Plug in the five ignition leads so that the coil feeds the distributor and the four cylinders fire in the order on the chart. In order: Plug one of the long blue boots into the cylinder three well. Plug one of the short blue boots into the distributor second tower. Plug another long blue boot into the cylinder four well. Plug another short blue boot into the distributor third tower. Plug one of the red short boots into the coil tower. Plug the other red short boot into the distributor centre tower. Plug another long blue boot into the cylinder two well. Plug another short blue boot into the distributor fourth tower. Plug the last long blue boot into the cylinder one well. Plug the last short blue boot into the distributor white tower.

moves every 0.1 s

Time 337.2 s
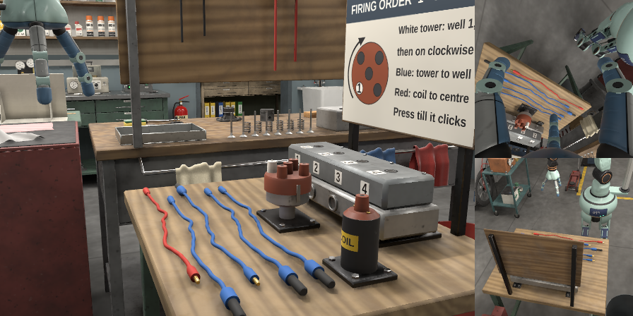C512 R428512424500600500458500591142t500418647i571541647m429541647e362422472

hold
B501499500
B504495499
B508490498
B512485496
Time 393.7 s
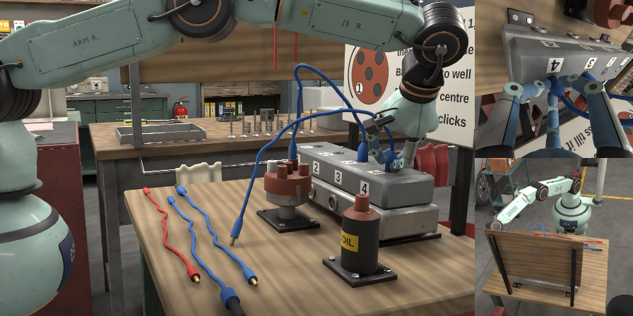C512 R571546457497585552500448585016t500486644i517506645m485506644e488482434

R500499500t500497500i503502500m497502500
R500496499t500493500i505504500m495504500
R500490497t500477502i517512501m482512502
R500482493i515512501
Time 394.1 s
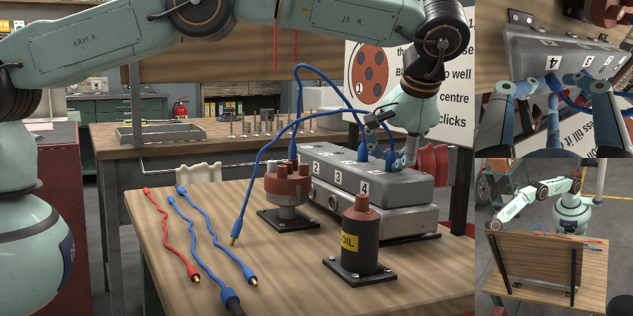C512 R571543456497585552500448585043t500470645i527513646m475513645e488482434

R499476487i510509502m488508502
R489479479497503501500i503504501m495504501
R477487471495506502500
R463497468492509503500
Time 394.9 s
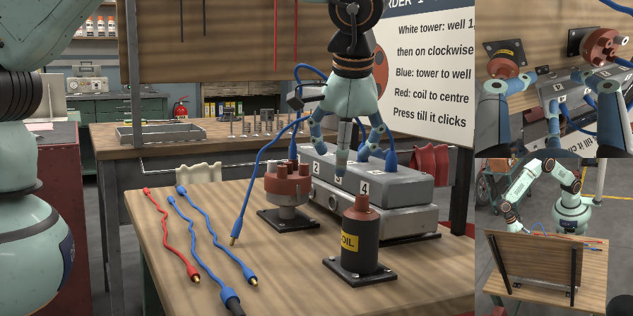C512 R541541439503594534527467590061t500461646i534519647m467519647e466446434

R440511509489513504500
R439512512489513503500
R440512513490512502500
R440513514490512502500
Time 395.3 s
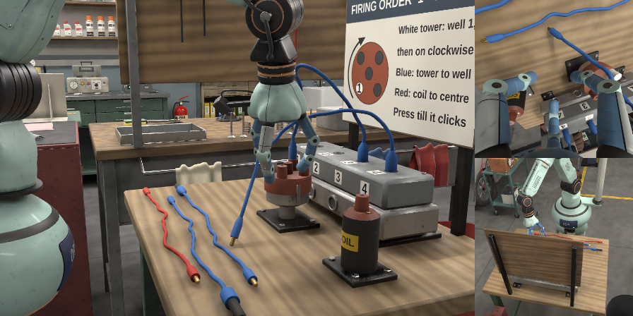C512 R518546443505598521543479588061t500461646i534519647m467519647e448431442

R443516514491513501500
R460524511493509501500
R478530508496505501500
R492529505
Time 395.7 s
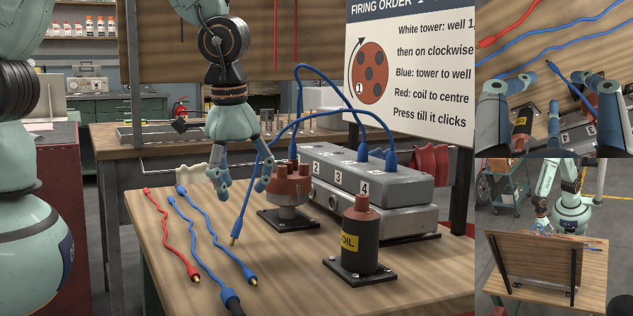C512 R500557448507599509556489582061t500461646i534519647m467519647e440427446

R498523503
R500512501
R500504500
hold
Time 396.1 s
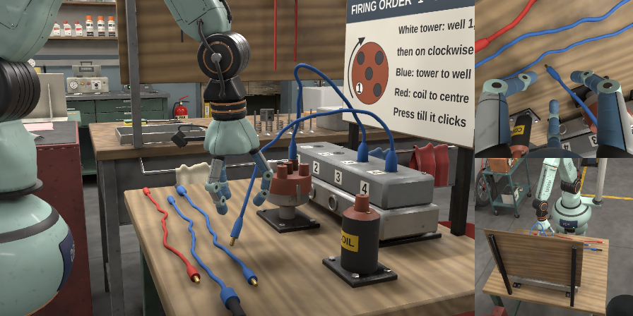C512 R499562449506599509556489582061t500461646i534519647m467519647e445430446

hold
R501513501t500511501i490494500m510494500
R501526502
R501527502t500512500i489494500m511494500
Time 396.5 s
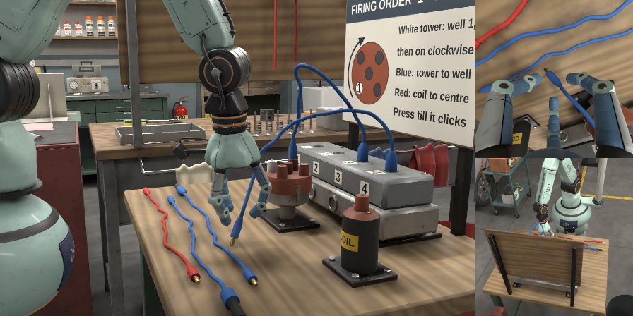C512 R500569449506599509556489582043t500471647i526515647m475515647e449432446

R501521501t500513500i489494500m511494500
R500514501t500513500i489494500m511494500
R500507501
R500503501t500505498i493496497m506496497
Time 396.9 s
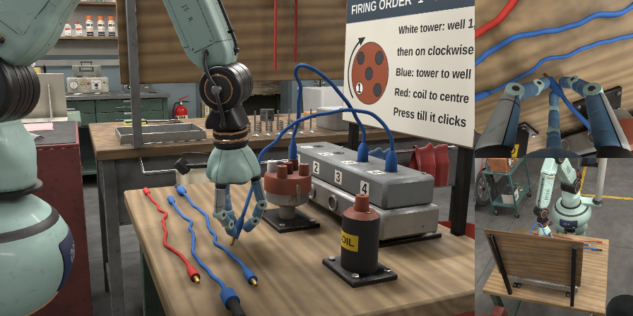C512 R500574450506599509556489582018t500484647i515509647m485509647e455436446

Rt500509496i488493494m512493494
Rt500513494i483490491m516490491
R500499500m516492492
R500497500
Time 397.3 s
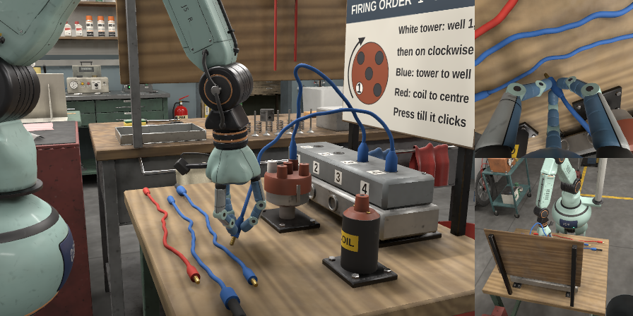C512 R500574450506599509556489582010t500488645i513506646m487506646e455436447

R500493500i485492491
R500489500i484492490
R500486500m516494491
R500481499
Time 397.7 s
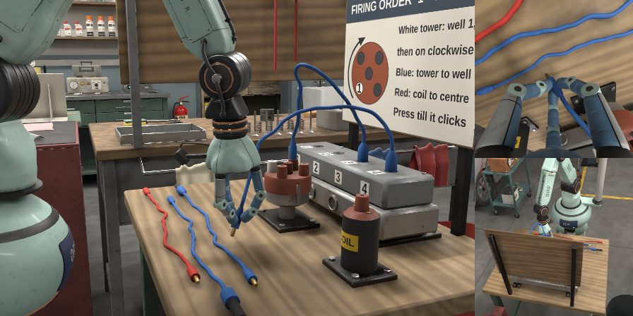C512 R500569450506599509556489582010t500489645i513506646m488506646e451434447

R500477500
R500477500
R500480500
R501489500t500508496i483493491m516495492
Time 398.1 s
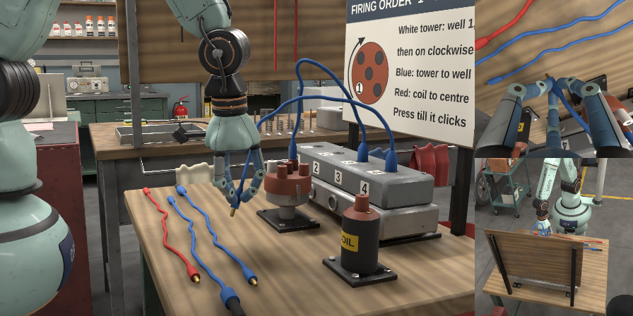C512 R500559449506599509556489582010t500489645i513506646m488506646e444429447

R501496500
R500500500
hold
R502499500t500510494i480491488m520493489
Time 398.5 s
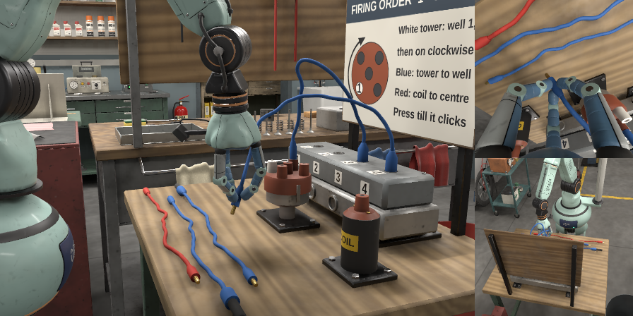C512 R500559449506599509556489582010t500489645i513507646m488506646e443429447

R513493500503501497500t500515491i475488482m525490483
R527486499506502494500i474488482m526490483
R541477499510503491500
R548472504512503489500i473488481
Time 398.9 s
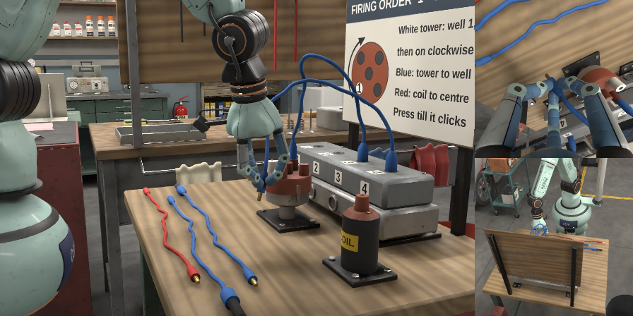C512 R514551450516597520557474578009t500490644i513506646m488506645e443429445

R547468516514504487500
R540466529515504486500
R529467541515503486500i473489481
R520473547514503488500
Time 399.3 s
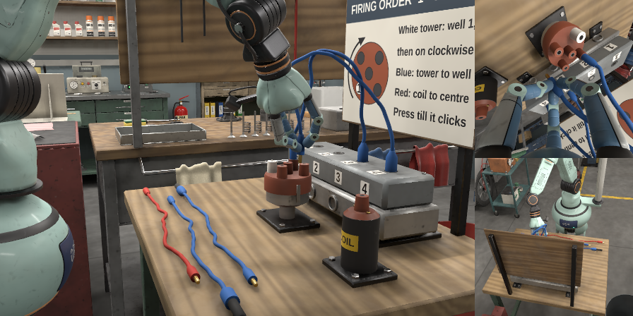C512 R530537464536586538553448567008t500490644i513506646m488506645e442428445

R512489537510503491500
R506505522506501495500t500513493i472489481m526491483
R502512509504500498500
R500511502502500499500
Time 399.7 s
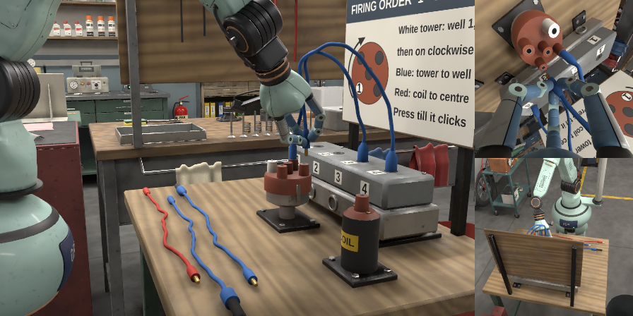C512 R533538473542580544550440562008t500490644i513506646m488506645e444429447

R499507500
hold
Rt500512493i471489480m527491482
hold
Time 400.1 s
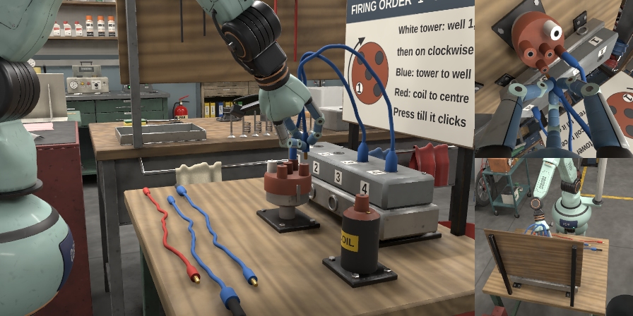C512 R533540473542579544550439562008t500490644i512507646m488506645e445430447

hold
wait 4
Rt500511494m528491482
R500502502499500503500t500517490i465485471m534487474
R500504503498500505500t500518489i464484469m535486472
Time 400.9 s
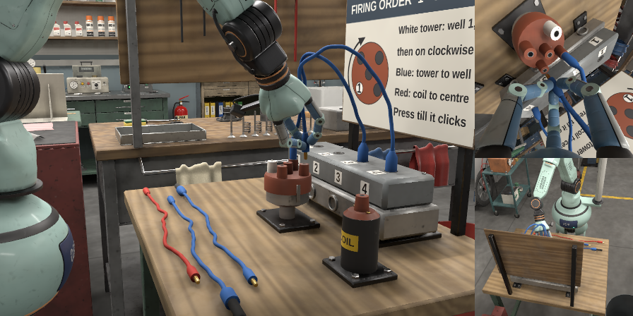C512 R533540473541580544551440562008t500491644i512507646m488506645e445430447

R500504502i463484468m535486471
R500503500
R499504500i463484468
R500504500
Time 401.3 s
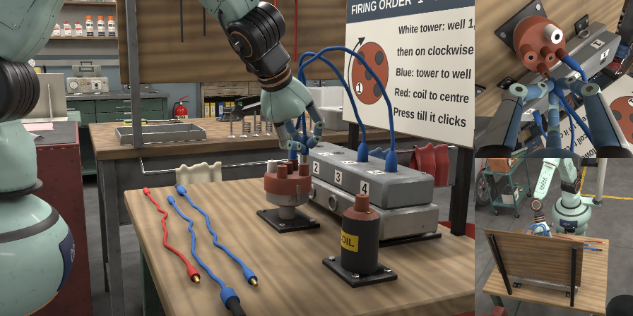C512 R533542474538582543553443563007t500491644i512506645m488506645e446431448

R500504500t500516490m536487471
R500504500
R500506500
R500508500i462484467
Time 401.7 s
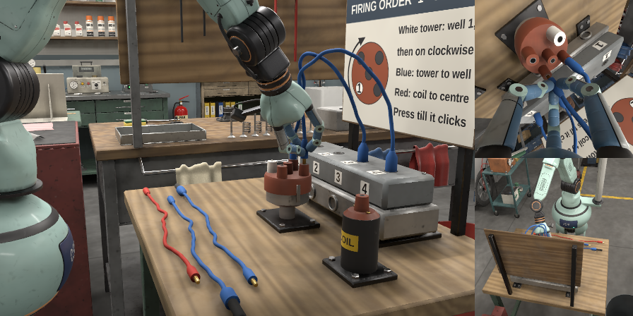C512 R532543473538582543553443563007t500491644i512506645m489506645e447431447

R501510501
R501511501
R500511500t500515491i464485469m535487472
R501512501
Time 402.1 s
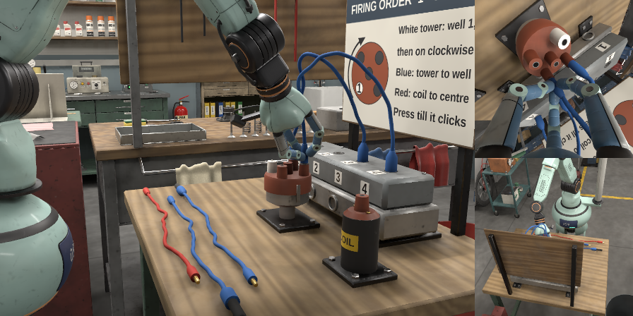C512 R532546473539582543552442563007t500492643i512507645m489507645e449432447

R501510501
R501510501t500520486i468481473m531481474
hold
hold
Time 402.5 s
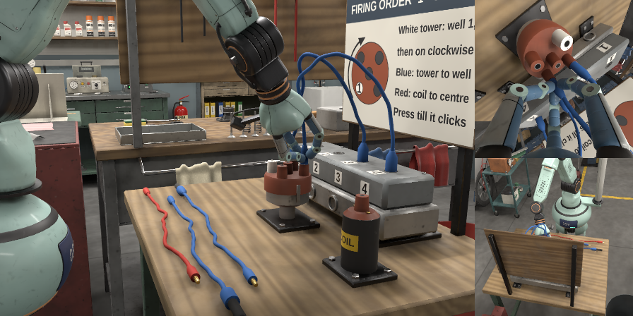C512 R532547473539581543552442562007t500494643i512508645m489507645e450433447

R501506502
R501503502
R501500502
R501498502
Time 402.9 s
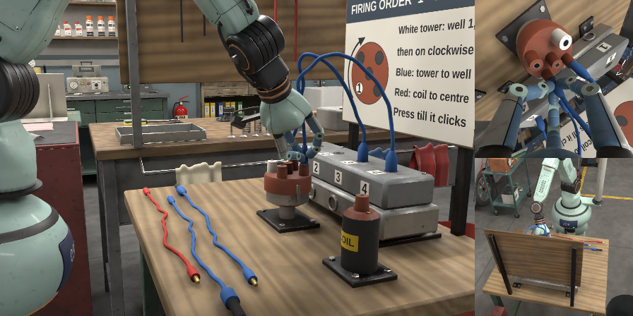C512 R533546473539582543553442563007t500492643i512506645m488506645e449432447

R501498501
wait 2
R500500501t500511493i482491489m518491489
R500501501t500501500i499500500m501500500
Rt500498500i502501500m498501500
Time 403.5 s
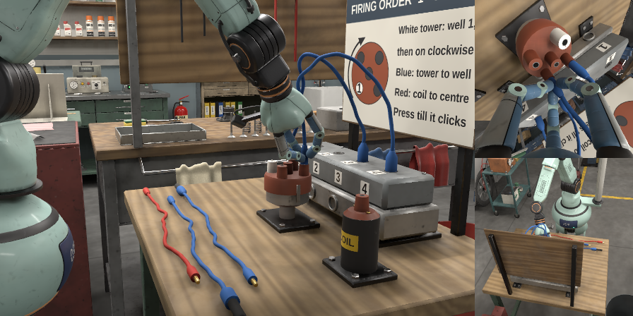C512 R533546473538582543553443563008t500491644i513505645m488505645e449432448

R500500500t500497500i503502500m497502500
R500496500t500497499
R498490498t500498500
R494482494
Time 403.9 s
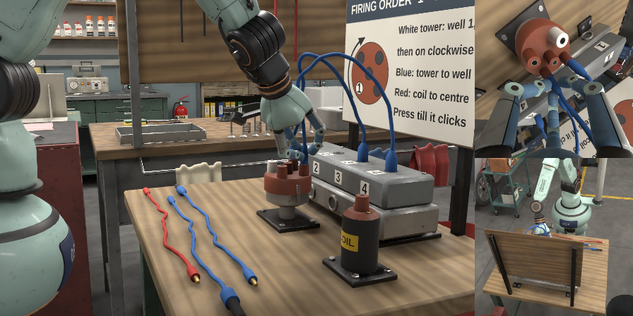C512 R532544473538582543553443563015t500487644i516507646m485507645e447431447

R492476490t500497501i501501500m499502500
R492478490t500495502i501502501m498502501
R494483493t500494502i501502501m498502501
R497491497i501502501m498502501
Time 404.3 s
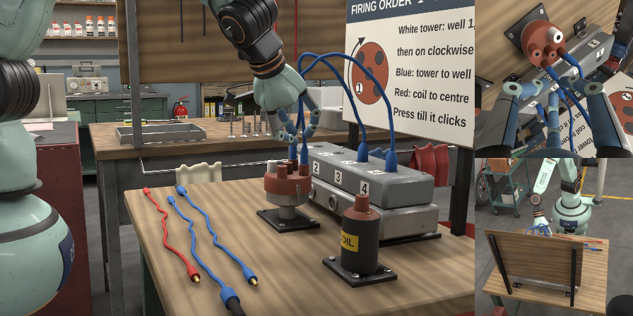C512 R529536470539582543553443563020t500483645i517509646m484508646e440427446

R499497499
Rt500499501
Rt500499501
R499501498500501501500t500493500i506503500m495503500
R492504490499503504500t500482500i516509500m484509500
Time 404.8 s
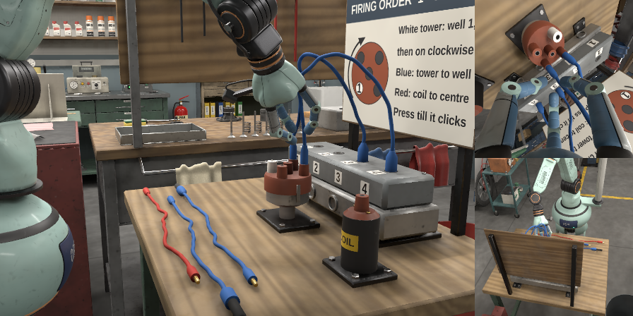C512 R529534469538582542553443562026t500478647i518510647m481510646e439427446

R483508480497505507500t500480500i518511500m482511500
R474512469495507510500t500485500i514508500m486508500
R468515461494510513500
R465516459493511513500
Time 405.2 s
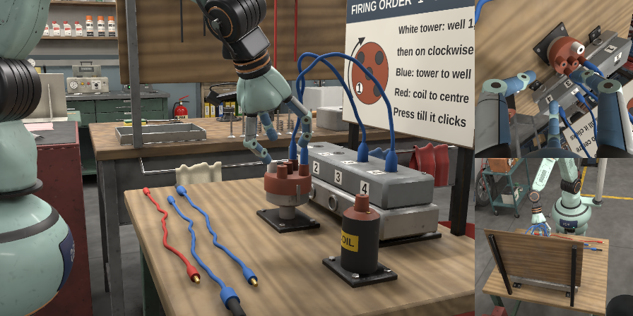C512 R518539456530589534567455559066t500458647i535520647m464520647e436425444

R465517458492511513500
R464518457491512514500
R465518458491512513500
R465518458491512513500
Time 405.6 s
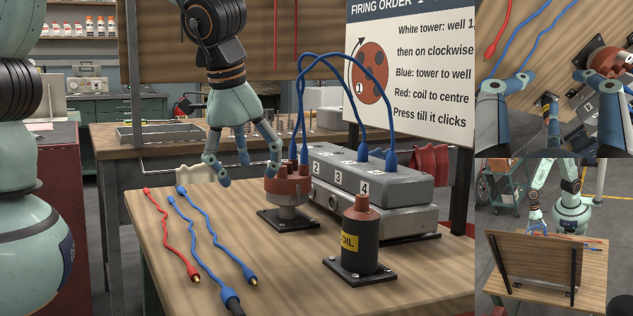C512 R502547438517597519583475550068t500458647i536521647m464521647e433424442

R464519457490512512500
R465522459490512511500
R470525465491511510500
R479530476493507507500
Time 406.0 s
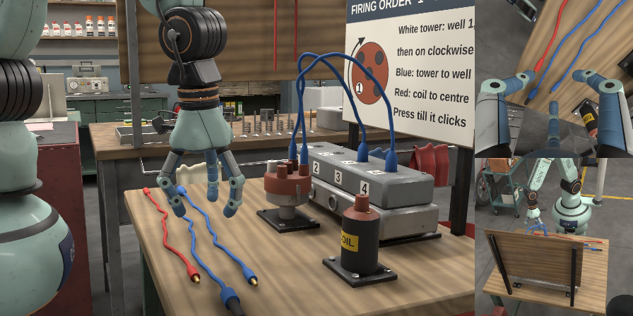C512 R489555422505600506592493538068t500458647i537521647m463521647e436426438

R490533488496503503500
R497530496498501502500
R499522499
R499512500499500500500
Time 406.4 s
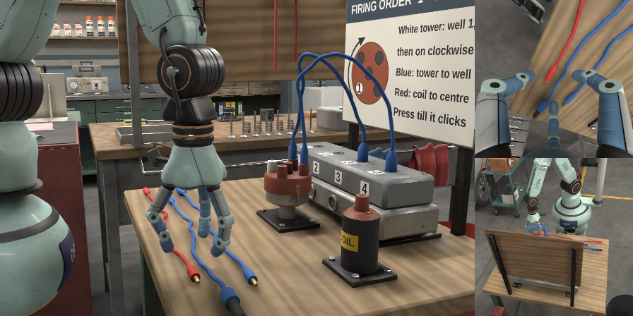C512 R485569417500600501594500533068t500458647i537521647m463521647e446431434

hold
hold
hold
R501512500t500506500i494497500m505497500
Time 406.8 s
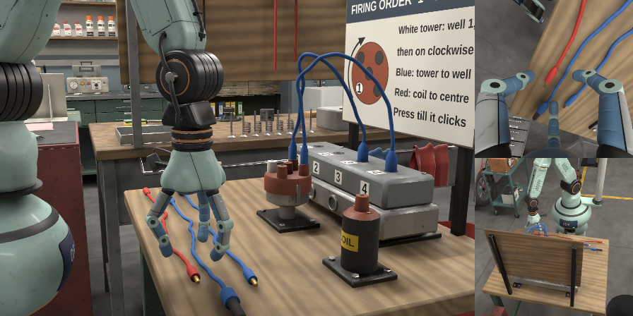C512 R484570417500600500594500533068t500458647i537521647m463521647e447431434

R501524500500501500500t500512500i489494500m510494500
R501525500t500512500i489494500m511494500
R500518500t500512500i489494500m511494500
R499510500t500512500i489494500m511494500
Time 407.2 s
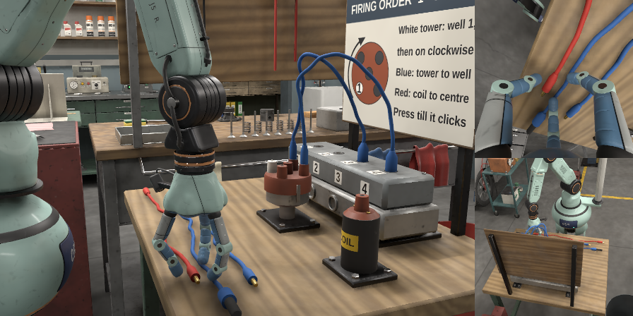C512 R485578417501600501595499533046t500471647i528515647m471515647e454436432

R498509500t500512500i499500500m501501500
R498511500t500512500
Rt500502498i491496497m510497497
R498511500t500504497i484492496m517492496
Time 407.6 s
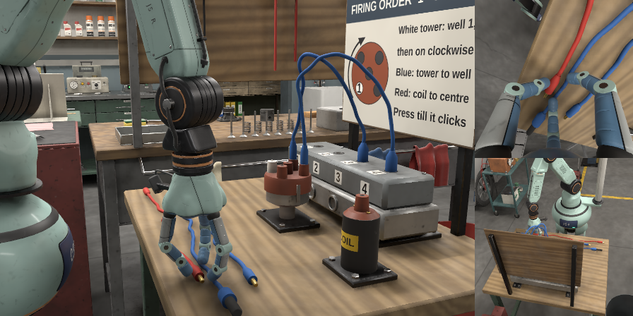C512 R485578417502600501595498533037t500484646i528515646m471515646e454436432

Rt500508494i477488492m524488492
Rt500510495i475488491m525488491
R497509500t500498503i500503501m500503501
R496506499t500495505
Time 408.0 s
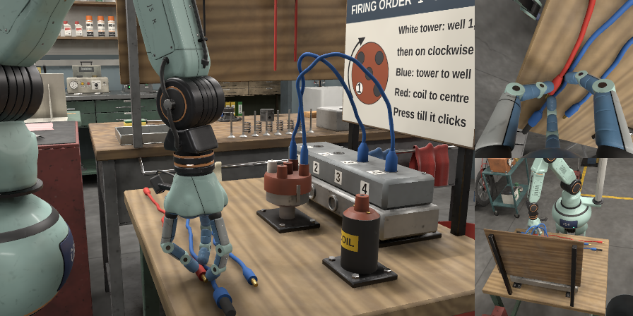C512 R486579417502600501595498532030t500491642i528513646m473511646e454436432

R496503499t500492504i497502500m504503500
R498497500t500501499i491496498m510497498
R499490500t500504498i490494498m511495497
R500482500t500503501i499499501m503499501
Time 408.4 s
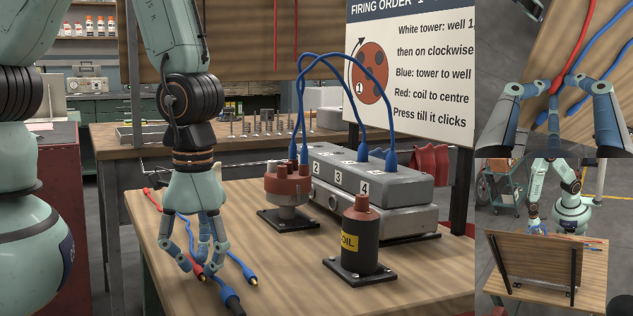C512 R485576417501600501595499533025t500487645i522512645m479511645e452435432

R500477500t500500502i493496502m507496502
R500477500i493496502m507497502
R500480500i490495500m509495500
R500488500i495497500
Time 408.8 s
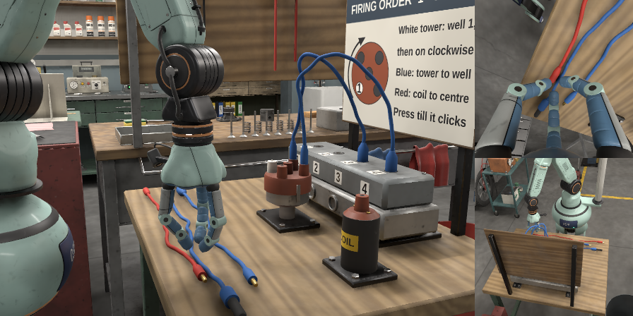C512 R485567417500600500595499533015t500487647i515509647m486508647e444430435

Rt500502499i498499499m502499499
Rt500507496i492495495m508495495
Rt500500501i498499500m500500501
R500501498t500491501i506503501m493504501
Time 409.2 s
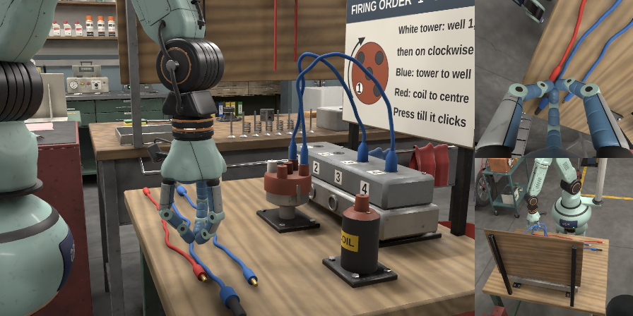C512 R485566417500600500595500533003t500491645i509505644m492504644e444429435

R500503491t500477502i519511502m480512502
R501505482t500471500i525515501m474515501
R503508472
R503510465m488507500
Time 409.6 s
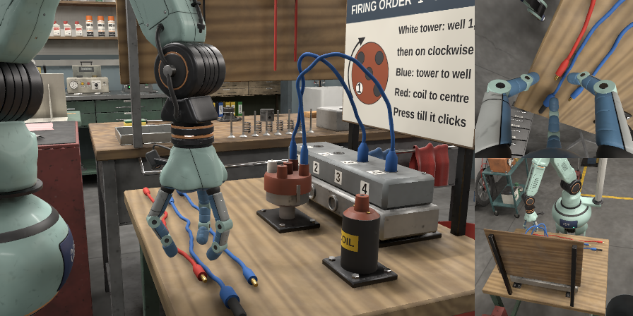C512 R485567411500600501595500533051t500465647i529517647m471517647e446431431

R503512465
R502514468
R501516479
R501517490
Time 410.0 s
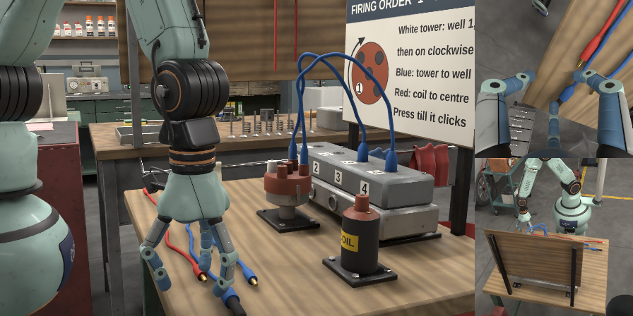C512 R486574396500600501595500533068t500458646i536521647m464521647e451437422

R500515498
R501512500
R503506501
R506502502
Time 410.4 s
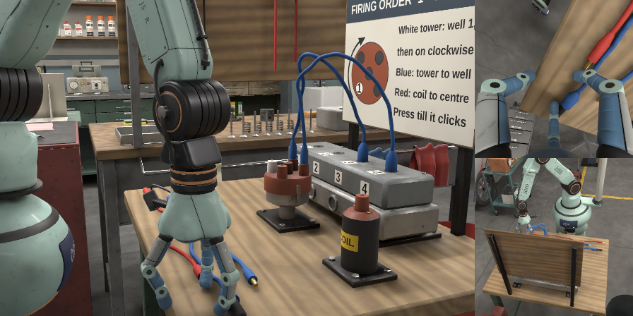C512 R487579396500600501595500533068t500458646i536521647m464521647e455440420

R509500504
R511500504
R512500504
R512500504
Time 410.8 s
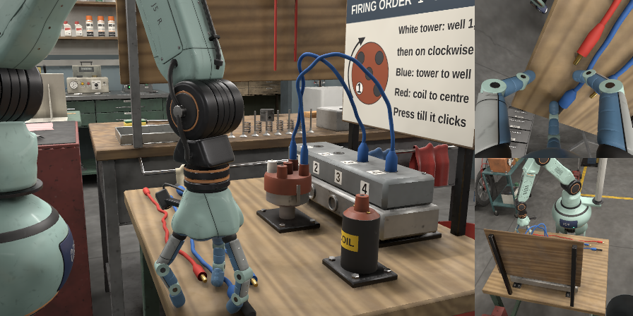C512 R491579397500600500595500533068t500458646i536521647m464521647e457441421

R510500504
R507499503
R503493502
R499486503
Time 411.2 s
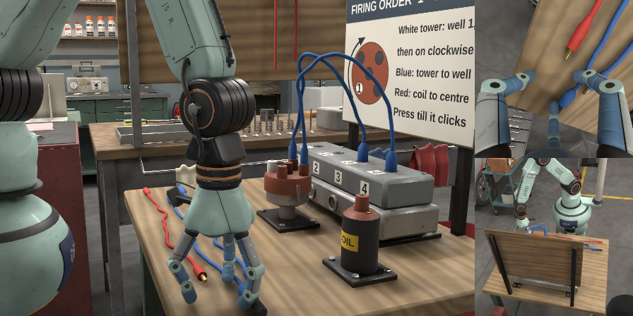C512 R495578398500600500595500533068t500458646i536521647m464521647e457441423

R493483511
R490484522500499500500
R487488531500498500500
R487493535500498500500
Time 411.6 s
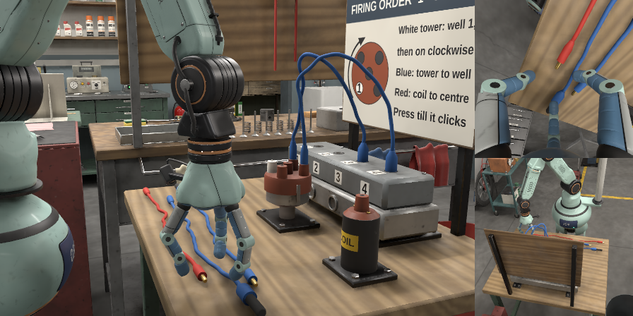C512 R491571407501600500594499534068t500458646i536521647m464521647e451435429

R489496531501498500500
R491497524
R495499513
hold
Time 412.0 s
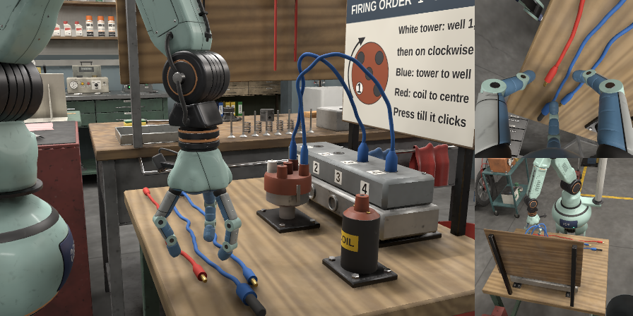C512 R487570417501600500593499536068t500458646i536521647m464521647e448432435

hold
hold
R500512500t500506500i495497500m505497500
R500523500t500512500i490494500m511494500
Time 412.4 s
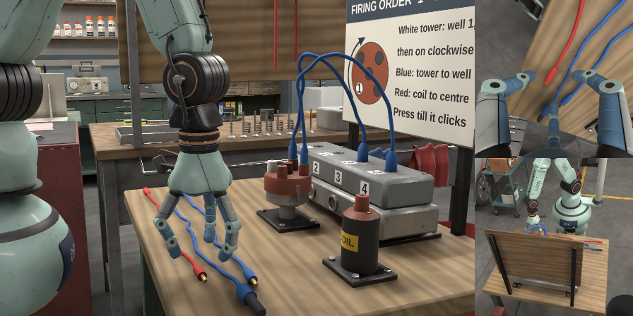C512 R487572418501600501593499536066t500459646i535521647m464521647e450433434

R501523499t500512500i490494500
R500518499t500512500i490494500m511494500
R499511500t500512500i490494500m511494500
R499506500499500500500t500512500i500500501m511494500
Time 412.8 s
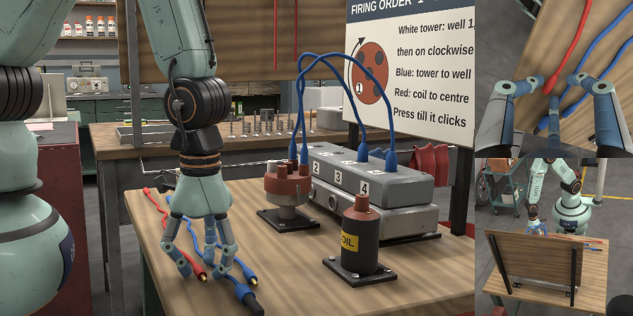C512 R487579418501600502593499536038t500475647i526515646m477513647e455437432

R500507499t500512500m511493500
R500508498t500502499i495496499m504498498
Rt500506497i487492497m509494495
Rt500512493i479487493m516490490
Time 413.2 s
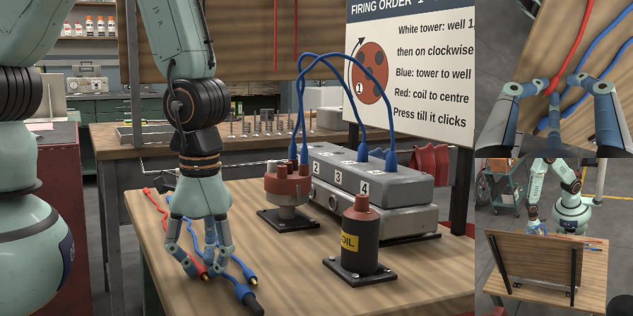C512 R487579418501600502593498536026t500483646i525515645m486509646e455437432

Rt500515493i476486491m517489490
Ri486491493
R500500500i489492494
R500496500i490492495
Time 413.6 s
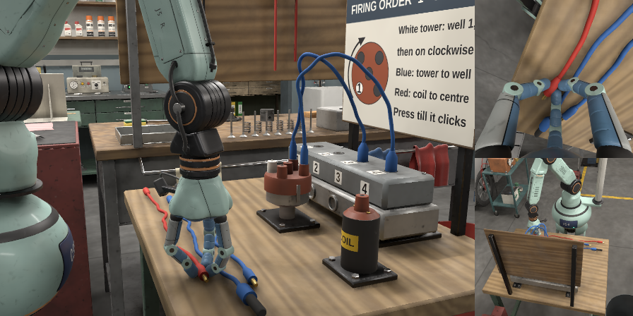C512 R487580417500600501594499535011t500485645i511509642m493509643e456438432

R500491499i492493495m509490493
R500486500t500514493i493493496m506491495
R500481500
R500477500
